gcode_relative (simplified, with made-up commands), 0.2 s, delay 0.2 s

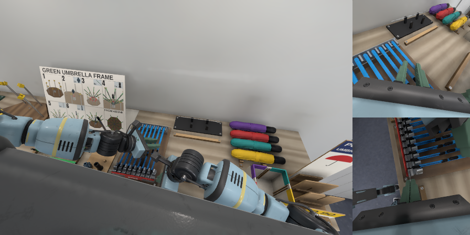R 292 129 41, -2 50 -87, 100 6 1, 0. L 431 194 56, 53 -56 -64, -72 -69 1, 21. Base. Head 14 49. Camera 115 18 639, 63 16 -76, 25 -97 0

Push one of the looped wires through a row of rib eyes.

T1 G91 G1 X0.1 Y1.0 Z-0.3 A0.0 B0.0 C0.0 S0.1
